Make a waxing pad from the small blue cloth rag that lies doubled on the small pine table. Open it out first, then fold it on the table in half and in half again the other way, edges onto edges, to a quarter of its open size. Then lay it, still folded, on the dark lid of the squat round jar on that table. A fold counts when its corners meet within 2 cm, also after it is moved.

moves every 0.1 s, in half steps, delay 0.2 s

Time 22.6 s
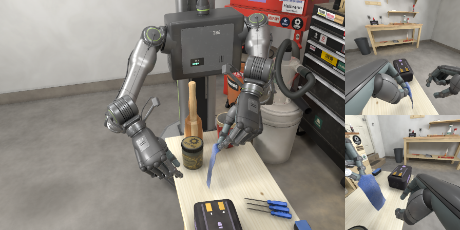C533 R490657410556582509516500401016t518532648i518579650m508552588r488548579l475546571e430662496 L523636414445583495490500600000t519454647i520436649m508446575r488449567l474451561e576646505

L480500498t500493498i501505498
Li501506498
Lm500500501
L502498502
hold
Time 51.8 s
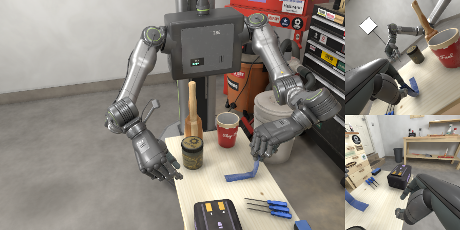C533 R490658410557582509516500401015t518533648i518579649m507551588r488548579l475547571e430663496 L555660422477597491596524513000t519453646i520435647m508447575r488449567l474450561e604644503

L450502498502500458500
L450506498502500458500
L446514498498502458500
L444522498496502460500
L446530500492502462500
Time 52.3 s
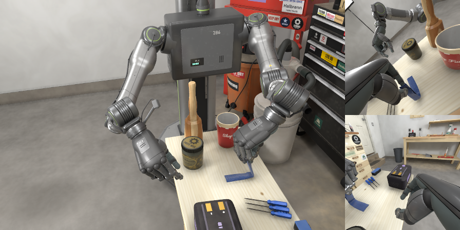C533 R490658410557582509516500401015t518533648i518579649m507551588r488548579l475547571e431663496 L546661421508600494599493513000t519453646i520436647m508447575r488449567l474450561e588633500

L452536502490504464500
L462538502492504472500
L470534502494502482500
L478530502496500490500
L484528502498500492500
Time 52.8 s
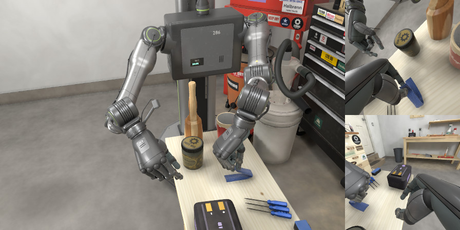C533 R490658410557582509516500401015t518533648i518579649m507551588r488548579l475547571e431663496 L536668420533594489594469511000t519453646i520436647m508447575r488449567l474450561e572628501

L488524502498502494500
L492520504498502494500
L496512506498500496500
hold
L502500504498500504500
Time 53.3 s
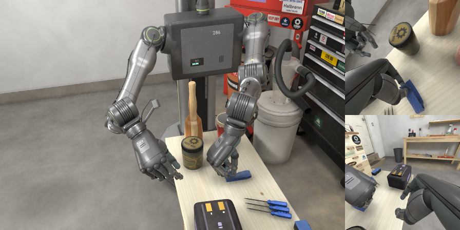C533 R490658410557582509516500401015t518533648i518579649m507551588r488548579l475547571e431663496 L533674419538592488592463511000t518453646i520436647m508447575r488449567l474450561e566626502

L500496504498500512500i501509497
L500496504498500516500t501490497i501508497
L498496504498500518500t501491497
L496498504500500522500t501494498i501504498m500500502r500501502l501501502
L494500502502500526500t500502500i500498501m500500505r501504504l502503504
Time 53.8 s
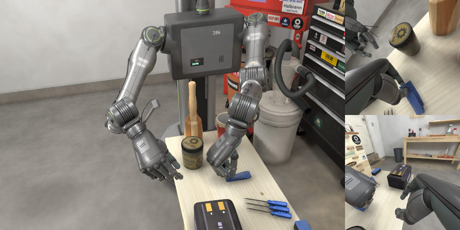C533 R490658410557582509516500401015t518533648i518579649m507551588r488548579l475547571e431663496 L532674419533594487594469512000t518453646i520436647m508447575r488449567l474450561e568630502

L494502500504498530500t500509502i499492502m500501511r500502510l501502508
L494502500506498530500i498492502r500501508l500502507
L494502502506498530500t499509501i498491501r500500506
L494500502506500530500t499502500i499498500m500500503l500500502
L498500502506500530500t500504500i500497500m500500502r500500502l501500501
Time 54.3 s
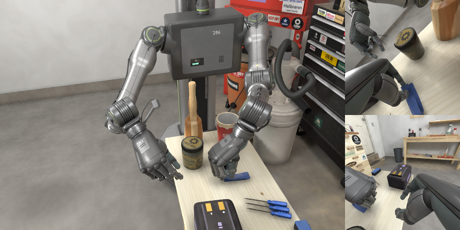C533 R490658410557582509516500401015t518533648i518579649m507551588r488548579l475547571e431663496 L530675419514598489598487512005t518460648i519428649m508448586r488452576l475453569e573633502

L500496502504500526500
L500488502504498518500
L502474502i499498500
L510466504
L522464508502500500500
